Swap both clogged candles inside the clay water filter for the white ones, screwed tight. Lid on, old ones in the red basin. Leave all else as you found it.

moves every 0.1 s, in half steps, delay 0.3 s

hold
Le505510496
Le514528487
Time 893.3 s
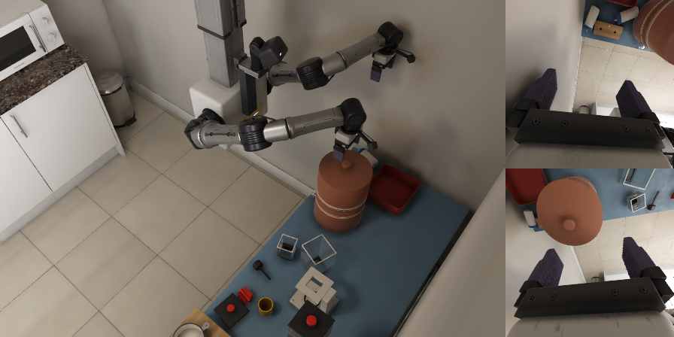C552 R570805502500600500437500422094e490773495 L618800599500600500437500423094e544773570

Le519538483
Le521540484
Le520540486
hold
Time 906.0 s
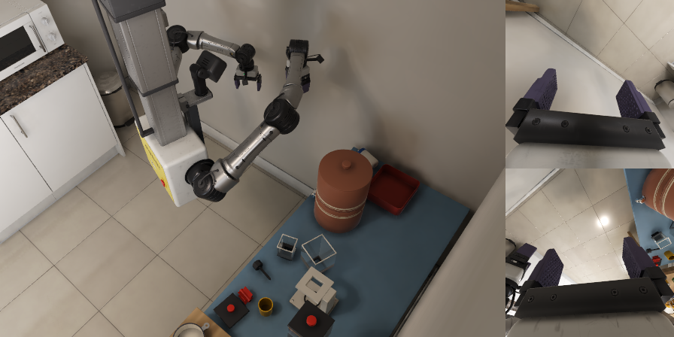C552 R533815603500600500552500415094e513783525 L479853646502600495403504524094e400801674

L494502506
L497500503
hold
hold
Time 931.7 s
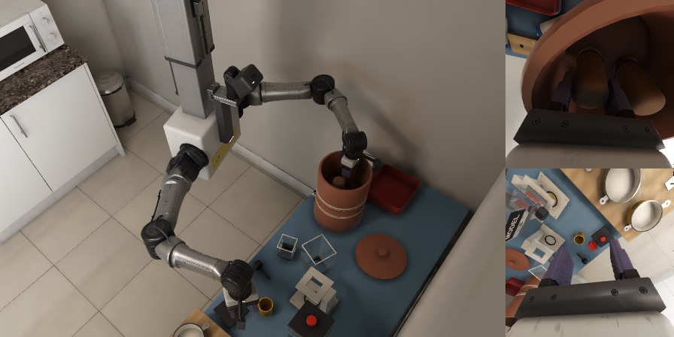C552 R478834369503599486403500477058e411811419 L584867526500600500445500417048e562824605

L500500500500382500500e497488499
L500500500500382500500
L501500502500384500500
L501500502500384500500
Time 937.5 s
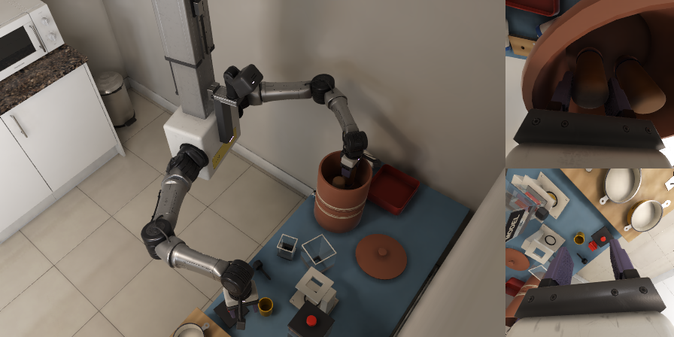C552 R478834369503599486403500477058e411811419 L584867526500600500438500421049e562823605

L500500500500406500500
L500500500500386500500
L500500500500384500500
L500500500500384500500
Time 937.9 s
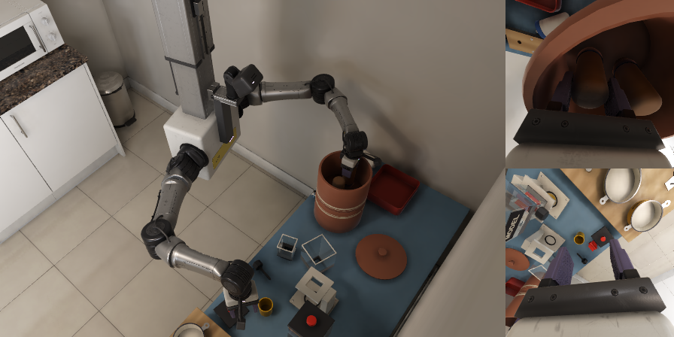C552 R478834369503599486403500477058e411811419 L584867526500600500452500412049e562823605

L500500500500382500500e497484499
L500500500500382500500
L500500500500384500500
L501500502500384500500
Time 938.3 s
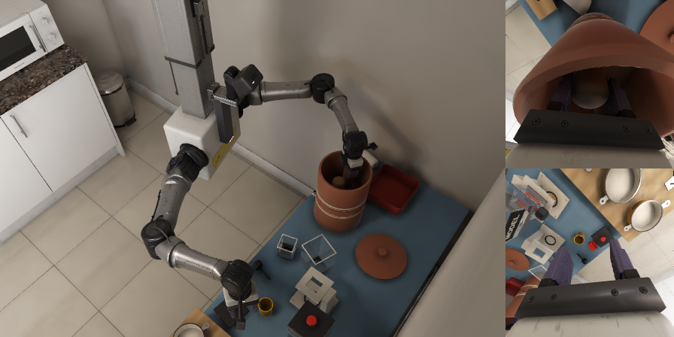C552 R478834369503599486403500477058e411811419 L584867526500600500536500407049e561822605

L499500503500382500500
L498500501500382500500
L498500501501384502500
L498500501500384500500e496482497
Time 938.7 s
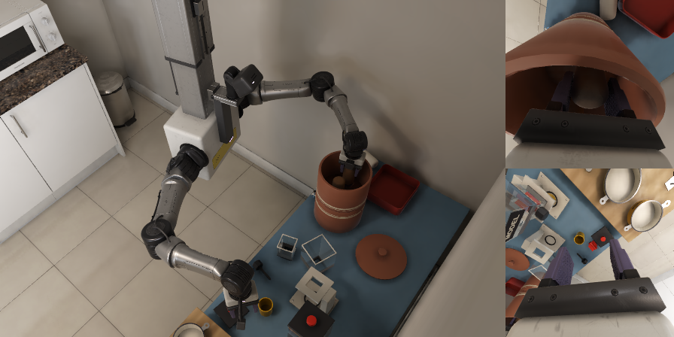C552 R478834369503599486403500477058e411811419 L584867526500600500595500469049e561819604

L498500501500382500500
L498500501500382500500
L498500501500384500500
L498500501500382500500
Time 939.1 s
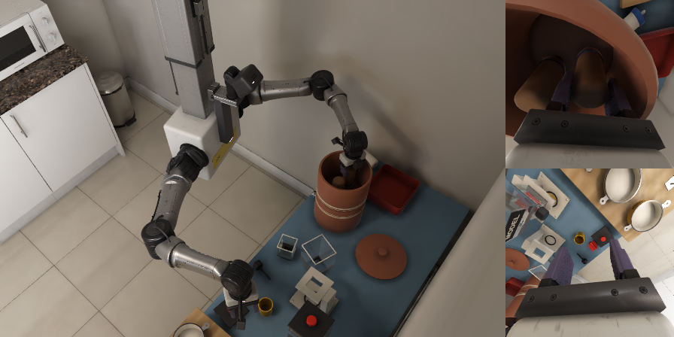C552 R478834369503599486403500477058e411811419 L585867526500600500584500554049e560817604

L498500501500382500500e495482498
L498500501500384500500
L497500499500384500500
L497500499500382500500
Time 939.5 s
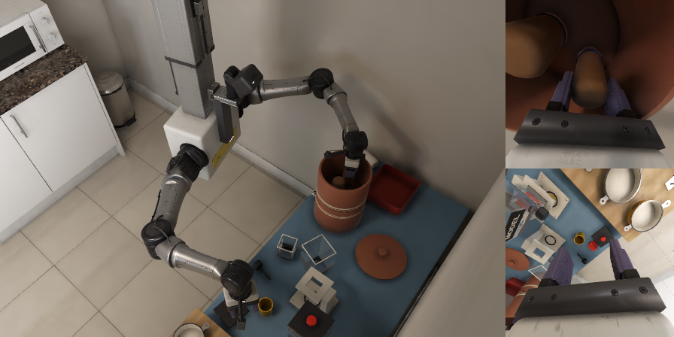C552 R478834369503599486403500477058e411811419 L585867526500600500511500599049e560814604

L497500499500390500500
L497500499500432500500
hold
hold
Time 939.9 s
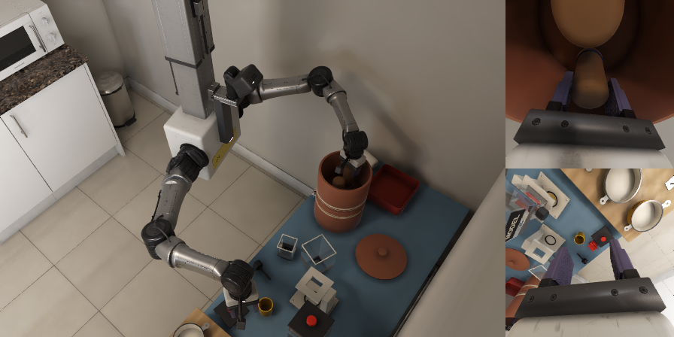C552 R478834369503599487403500477058e411811419 L585867526500600500430500571049e559811603

hold
L499500498500500500510
hold
hold
hold
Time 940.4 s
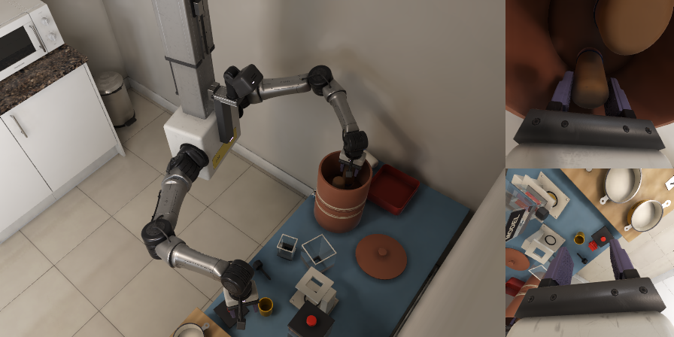C552 R478834369503599487403500477058e411811419 L585867526500600500412500547049e558810603

hold
L501500502
L501500502500528500500
L500500500500574500500
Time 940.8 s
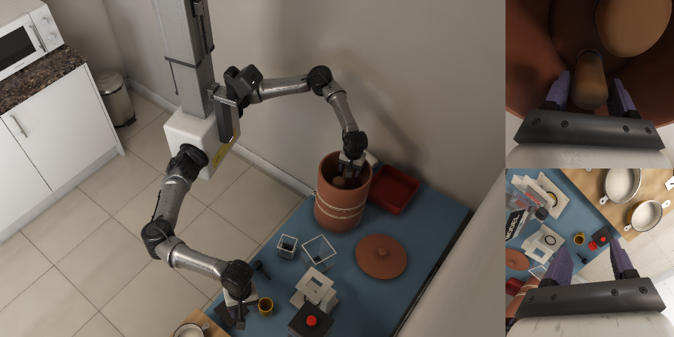C552 R478834369503599486403500477058e411811419 L584867526500600500411500547059e558810602

L500500500500606500500e503510505
L500500500500616500500
L500500500500616500500
L500500500500616500500
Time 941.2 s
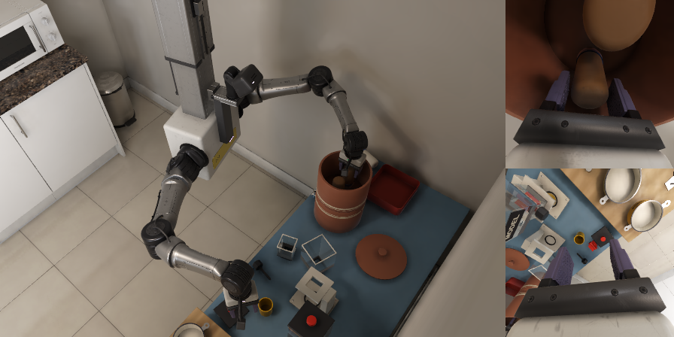C552 R478834369503599486403500477058e411811419 L584867526500600500427500568059e559811603

L500500500500618500500
L500500500500618500500
L500500500500616500500e502508504
L500502500500616500500
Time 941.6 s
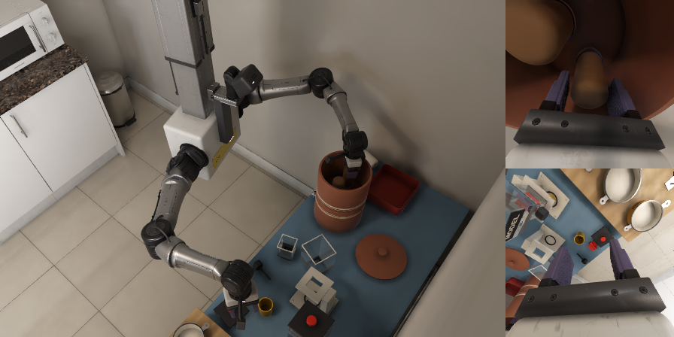C552 R478834369503599486403500477058e411811419 L584867526500600500506500600059e560814604

L500500500500618500500
L500500500500618500500
L500500500501616502500
L500500500500616500500
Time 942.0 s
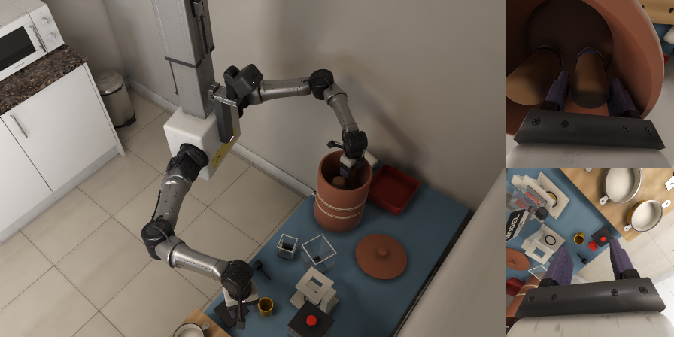C552 R478834369503599486403500477058e411811419 L584867526500600500581500559059e560816604

L500500500500616500500e501506502
L500500500500618500500
L500500500500618500500
L500500500500616500500
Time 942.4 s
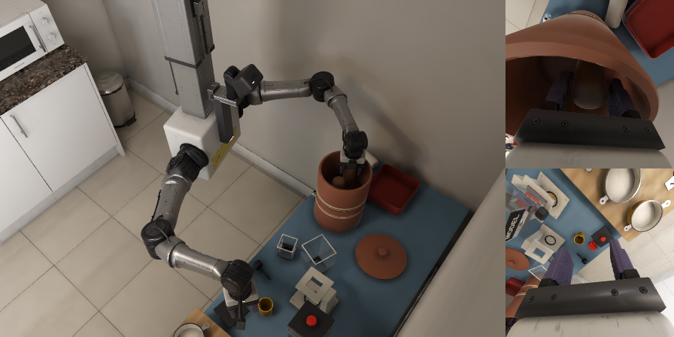C552 R478834369503599486403500477058e411811419 L584867526500600500597500474059e561820604

L500500500500616500500
L500500500500616500500e500502500
L500502500500618500500
L500500500500618500500
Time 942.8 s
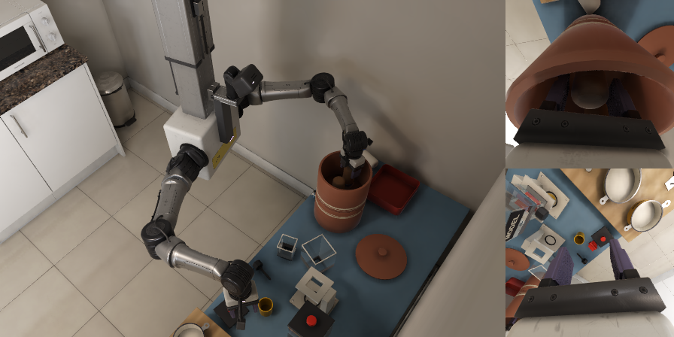C552 R478834369503599487403500477058e411811419 L584867526500600500541500409059e561822605

L500500500500590500460
L500500500500542500460
L500500500502510499460
L500500500502502499460
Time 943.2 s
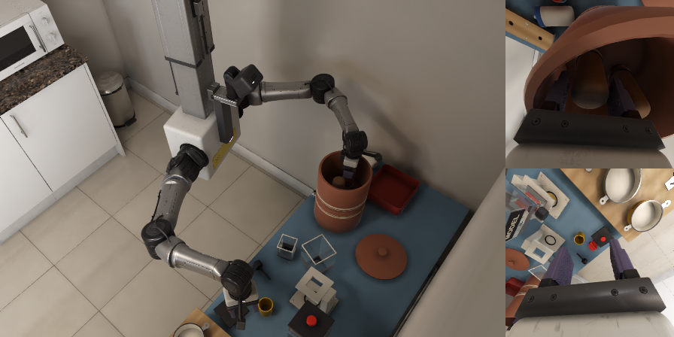C552 R478834369503599487403500477058e411811419 L584867526500600500455500411059e562823605

L500500500500500500490
L500500500500498500490
L500500500500472500490
L500500500500426500500
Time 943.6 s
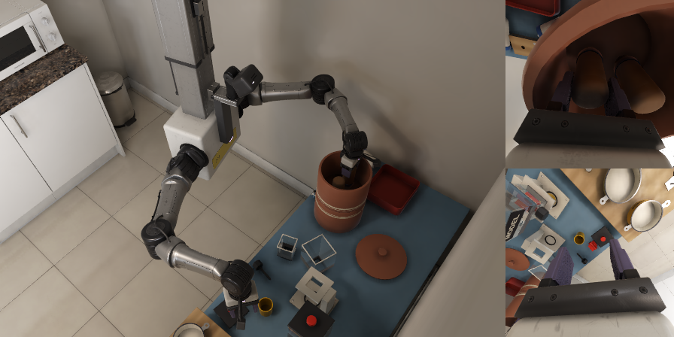C552 R478834369503599486403500477058e411811419 L584867526500600500438500421048e562823605

L500500500500394500500
L500500500500384500500e498488501
L500500500500384500500
L500500500500384500500
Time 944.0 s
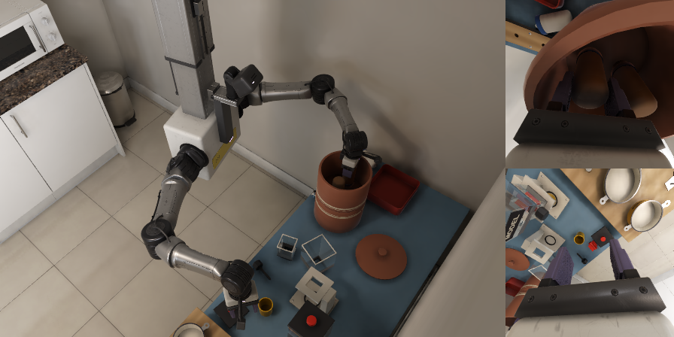C552 R478834369503599486403500477058e411811419 L584867526500600500461500408048e562823605

L500500500500382500500
L500500500500382500500
L500500500500382500500e497486499
L500500500500384500500
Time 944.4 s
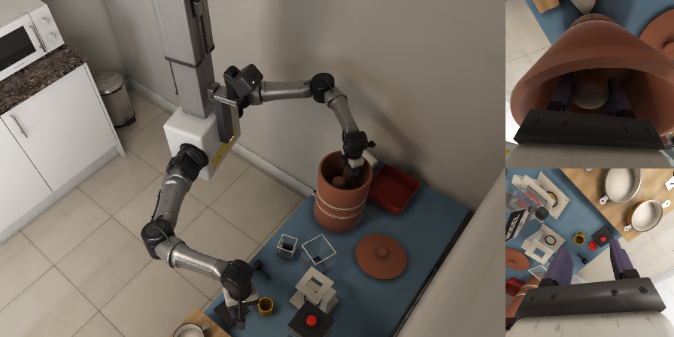C552 R478834369503599486403500477058e411811419 L584867526500600500546500411048e561821604

L498500501500384500500
L498500501500382500500
L498500501500382500500
L498500501500384500500e496482497
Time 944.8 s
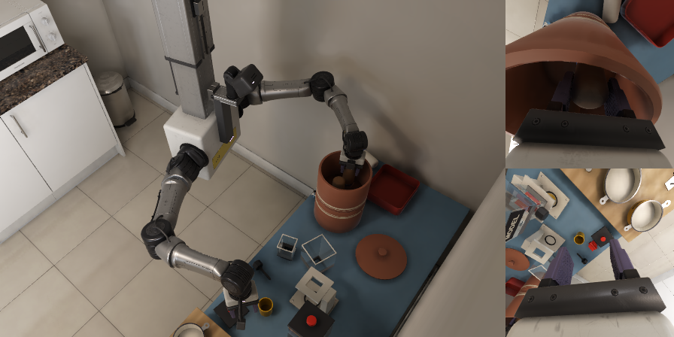C552 R478834369503599487403500477058e411811419 L584867526500600500598500480048e561819604

L498500501500384500500
L498500501500382500500
L498500501500382500500
L498500501500384500500
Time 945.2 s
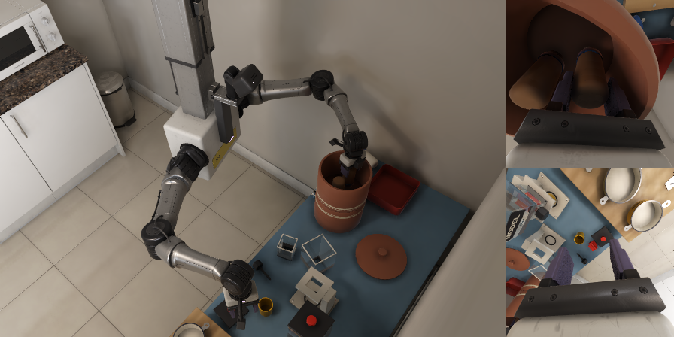C552 R478834369503599486403500477058e411811419 L585867526500600500578500563048e560816604

L498500501500384500500
L498500501500382500500e494480497
L497500499500382500500
L497500499500382500500
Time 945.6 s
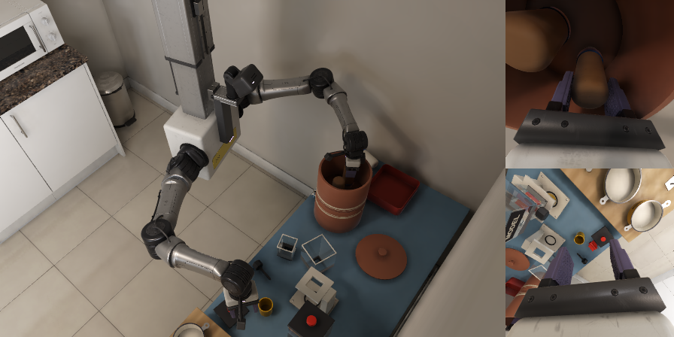C552 R478834369503599486403500477058e411811419 L585867526500600500500500600048e560814604

L500496500500410500500
L500490500500458500500
L500488500498488501500
hold
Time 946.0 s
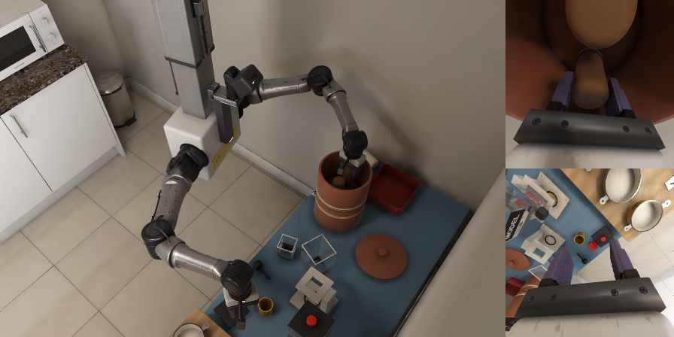C552 R478834369503599487403500477058e411811419 L584867526500600500422500563048e559810603

hold
hold
hold
L500498500
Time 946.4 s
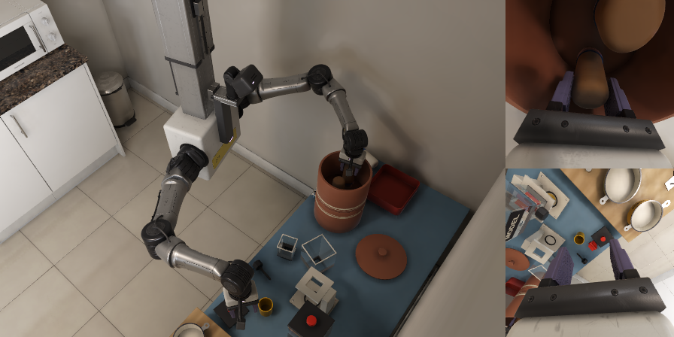C552 R478834369503599487403500477058e411811419 L584865526500600500411500546048e558809603

hold
hold
L501498497
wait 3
L500472500
L500444500
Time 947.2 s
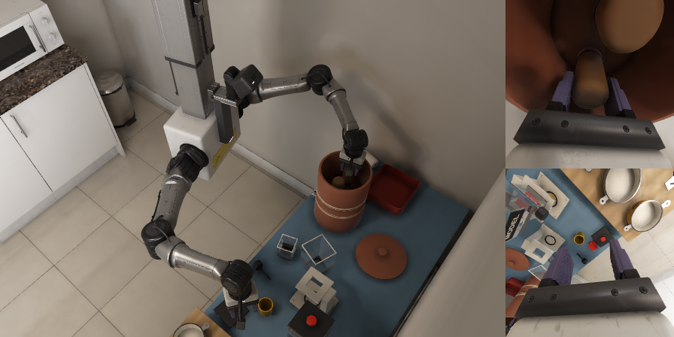C552 R478834369503599486403500477058e411811419 L584865526500600500412500547048e558809603

L500416500
L501400502
L500392500
L502394499502502499500
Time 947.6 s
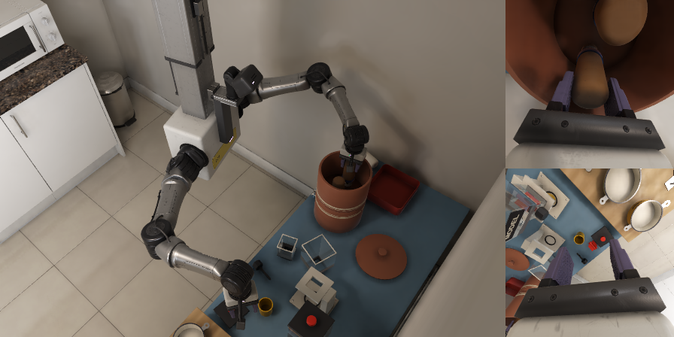C552 R478834369503599486403500477058e411811419 L584857526500600500412500547048e557806603

L511396503500506500500
L528406510499512498500
L562440524496530493500
L597478537494548489500
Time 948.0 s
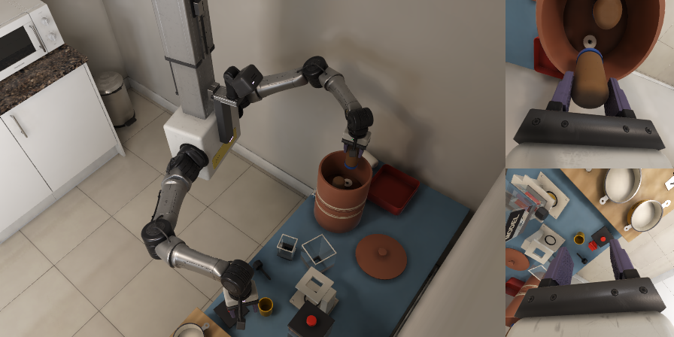C552 R478834369503599486403500477058e411811419 L585834526500600500412500548048e553797601

L614502544493556488500
L616512545494558485500
L613532542495560482500
L607552539496562480500
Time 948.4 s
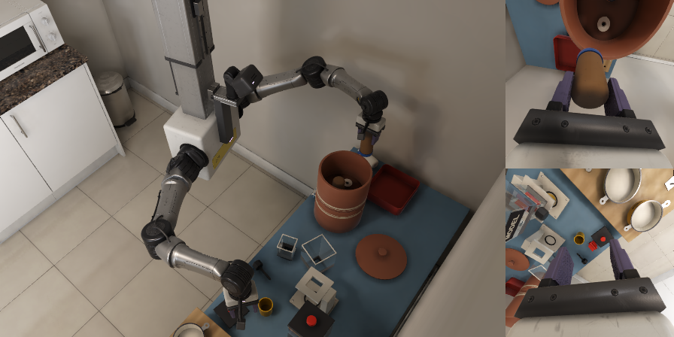C552 R478834369503599486403500477058e411811419 L600823532504600496428506569048e552795599

L593574534496560475500
L577592529495556473500
L561606524497552472500
L549612519496550471500e523554560
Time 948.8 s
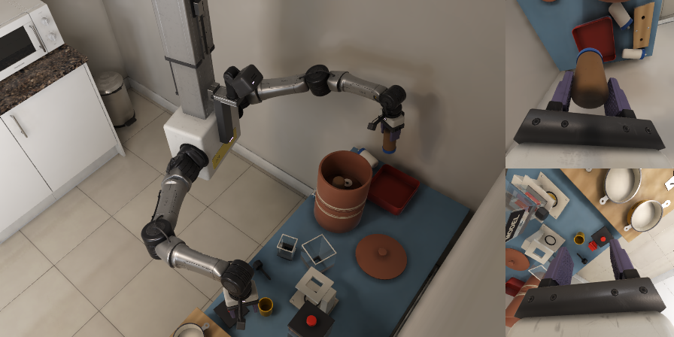C552 R478834369503599486403500477058e411811419 L624831541514598488468516593048e555804596

L543616518497546470500
L541616517500544470500
L540618515500544470500
L540616515501544468500
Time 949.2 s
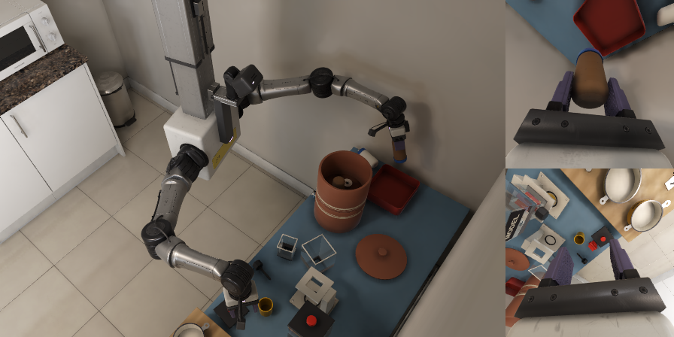C552 R478834369503599487403500477058e411811419 L637854546527593477509521597048e560816606

L540616515503542467500
L537610514503538467500
L532592513503532471500
L524568510504524478500
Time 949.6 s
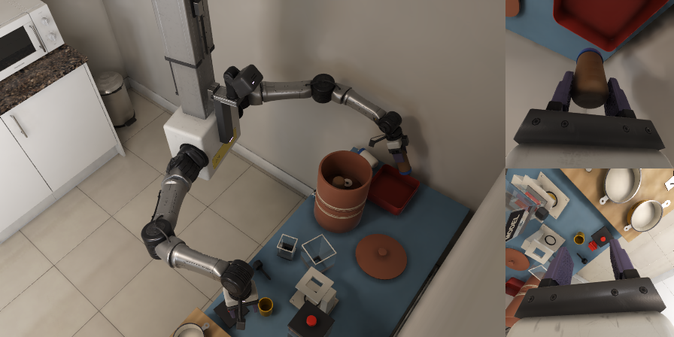C552 R478834369503599487403500477058e411811419 L646879550539586468544513589048e563830614

L514536504502512487500
hold
L501500497
hold
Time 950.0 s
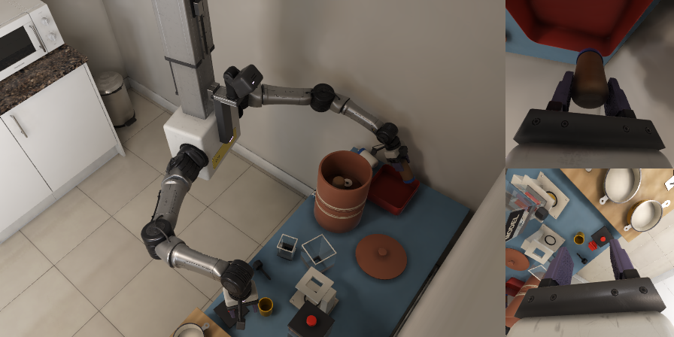C552 R478834369503599486403500477058e411811419 L652896552546580461563501578048e563844614

hold
hold
L500518500500500500506
L500538500
L499552498499502498500
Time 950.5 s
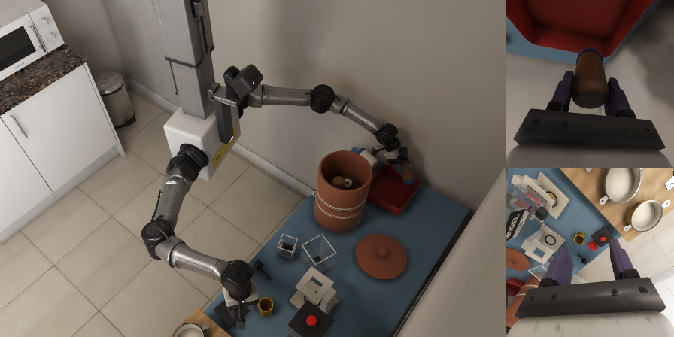C552 R478834369503599486403500477058e411811419 L652898552547579461564500577048e563845613

L500556500
L501548502
L500536500
L500528500
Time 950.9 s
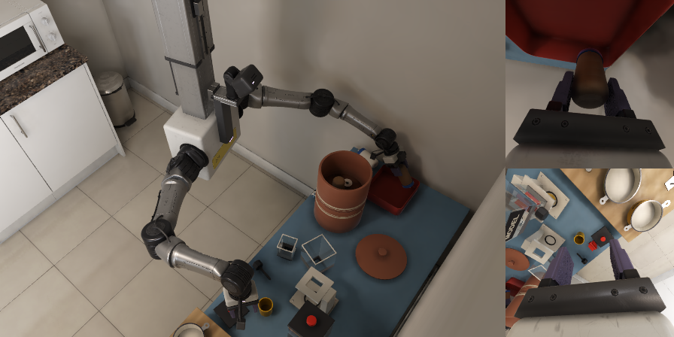C552 R478834369503599486403500477058e411811419 L652906552547579460564500576048e562850612

L499524503
L492518506502500504500
L484512513506500506500
L482512517506500508500
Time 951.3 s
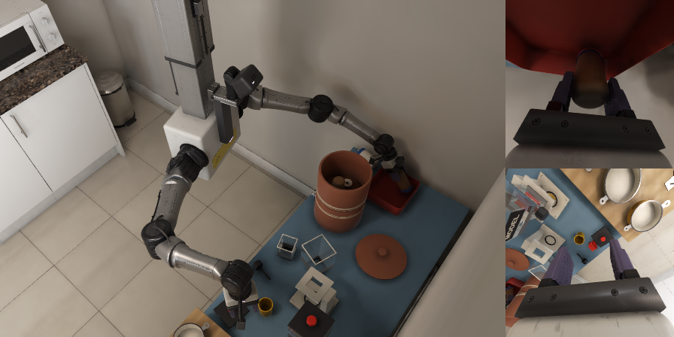C552 R478834369503599486403500477058e411811419 L652914552547579460564500577048e561856608

L481516519507500510500
L480520517507500510500
L481520515506500508500
L484522513506500508500
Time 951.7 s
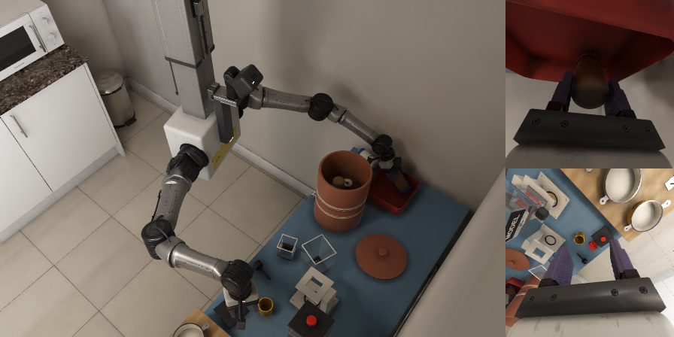C552 R478834369503599487403500477058e411811419 L649917555544582463564500577049e561856611

L486522512506500508500
L487522509506500508500
L489524508506500508500
L490526507506500508500
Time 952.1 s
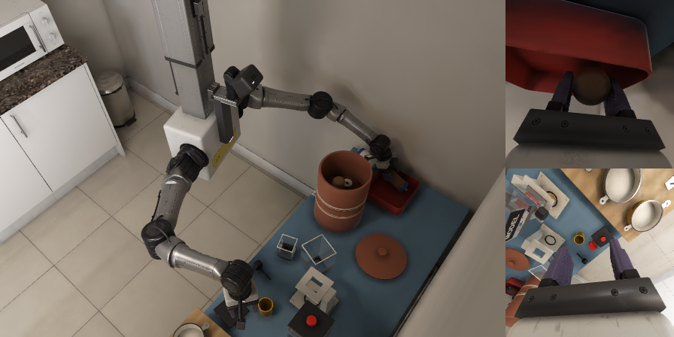C552 R478834369503599487403500477058e411811419 L645922558539586467564500577049e561856614

L492524506506500508510
L496514505505500504500
L498504501
hold
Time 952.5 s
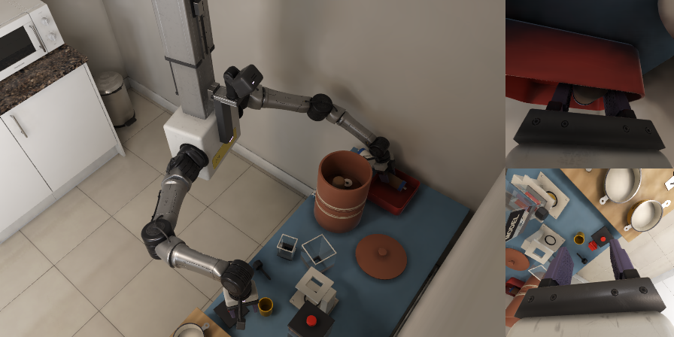C552 R478834369503599487403500477058e411811419 L642927560533590471564500577048e561858613

hold
hold
hold
hold
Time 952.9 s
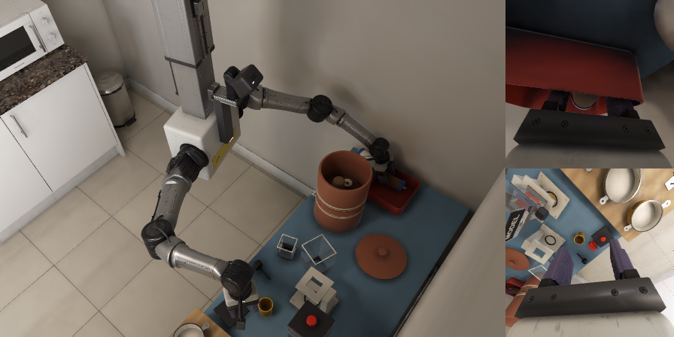C552 R478834369503599486403500477058e411811419 L642928561532591473564500577055e560859612

L500474500
L500444500
L501416502502502499500
L500400500504508498500e510434531
L492388493512528496500e508426523
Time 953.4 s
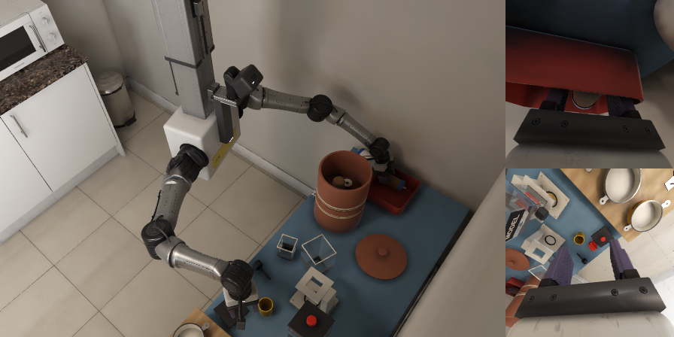C552 R478834369503599486403500477058e411811419 L642926560532591473564500577059e561857613

L482388487521550493500
L474396485530572489500
L470404482534588487500
L469408480535594488500
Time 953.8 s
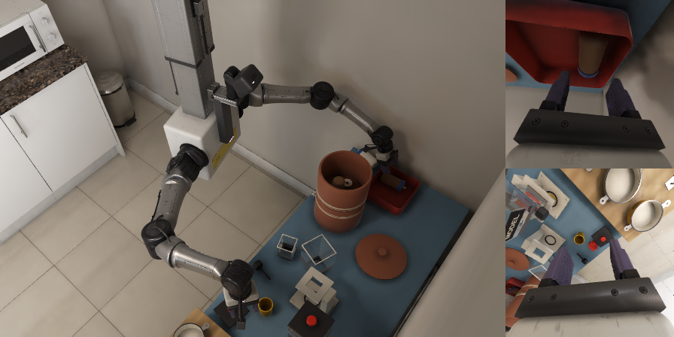C552 R478834369503599487403500477058e411811419 L641905560532591473571496570059e563843619

L468410478535596488500
L468410478533596489500
L466408479529596491503
L466410479528598494500
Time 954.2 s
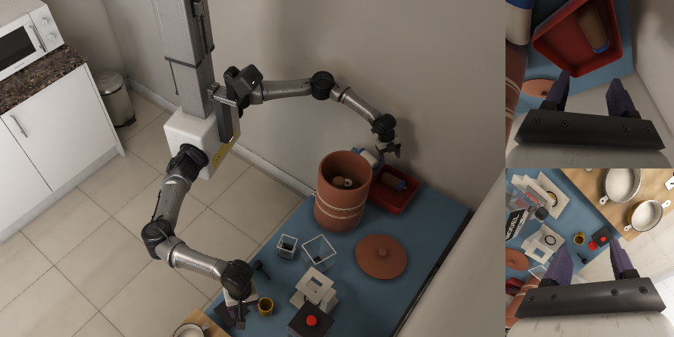C552 R478834369503599487403500477058e411811419 L635883556525594478597477512059e563831621

L465412478527598495500
L457416471523598497500
L448422462522598499500e489456467
L433434450521598500500e488456465
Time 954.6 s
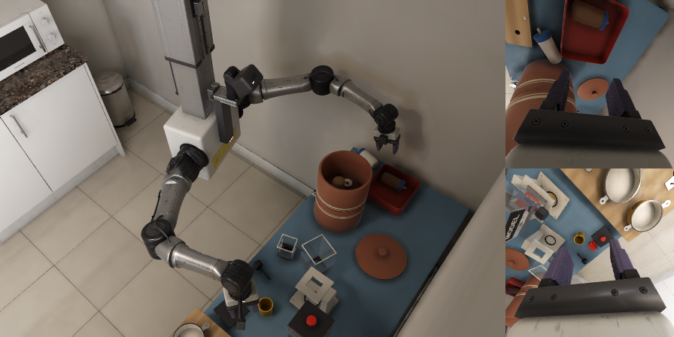C552 R478834369503599487403500477058e411811419 L628863552518597485576476440059e562821617

L418446439519594501500
L407468432515580503500
L401486428511564503500
L399498425509554504500
